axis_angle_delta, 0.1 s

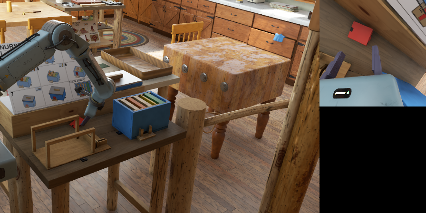R 611 143 81, -8 58 -81, 68 63 38, 71. Base. Camera -177 -1152 852, 63 65 -43, 75 -65 10

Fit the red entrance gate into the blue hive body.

position: 0.3 -0.2 -0.6; rotation: -0.01 0.58 -0.82 14.1
base: 0.0 0.0 0.0
